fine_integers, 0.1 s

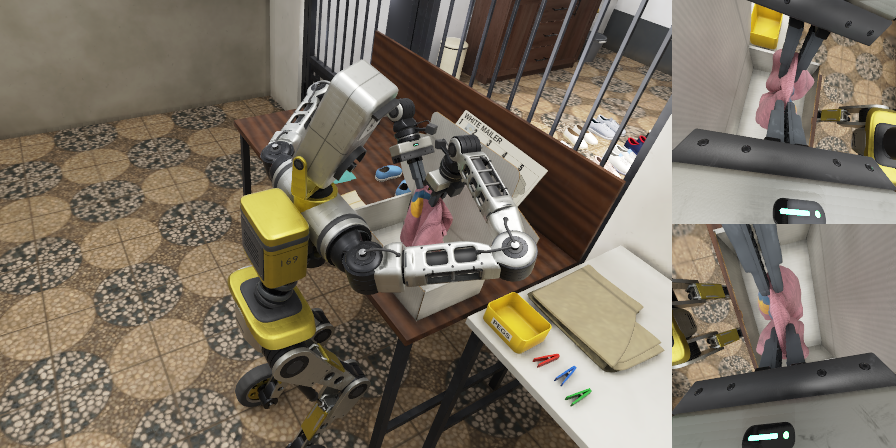R 376 -61 1065, 7 28 -96, 100 0 7, 8. L 375 4 1078, 2 -66 -75, -100 -1 -2, 3. Base. Camera -413 -787 1824, 42 64 -64, 87 -49 8
37606,-6134,106483,-20874,-21088,-3740,758,37478,374,107786,18141,-18018,7014,286,0,0,0

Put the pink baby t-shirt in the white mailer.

37493,-6945,107603,-21494,-21721,-2864,828,37478,-240,108084,17101,-17041,7953,549,0,2,0
